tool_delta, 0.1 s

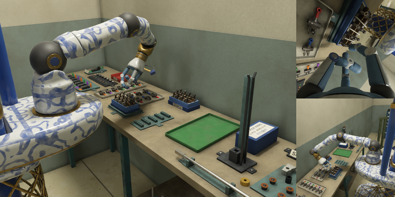R -121 442 1293, -46 80 -39, -64 -60 -48, 24, tips 0 28 99, 15 8 145, -13 7 144. Base. Camera 539, -1 37 93, 100 4 0

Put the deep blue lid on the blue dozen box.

R500502497502500500499t500501501i499500500m500500500 B500500500
